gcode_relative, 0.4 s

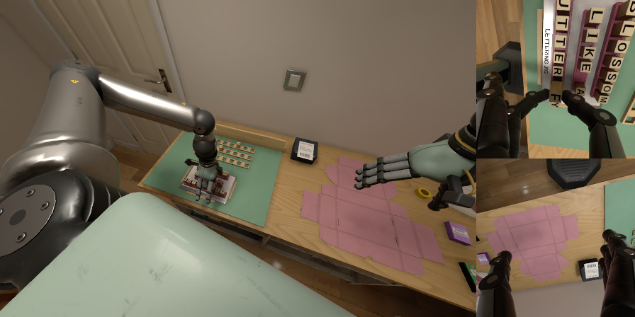R 436 -212 376, 0 0 -100, 0 100 0, 126, tips 0 -75 145, 23 74 147, 0 74 147, -23 74 147. L 357 291 101, -7 0 -100, 99 14 -7, 13, tips 0 16 145, 23 -84 143, 0 -14 146, -23 -78 144. Base. Head 28 53. Camera 120 36 713, 53 28 -80, 47 -88 0

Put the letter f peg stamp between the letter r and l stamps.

T2 G91 G1 X0.0 Y-0.1 Z-17.7 A0.2 B0.7 C0.0 S0.0
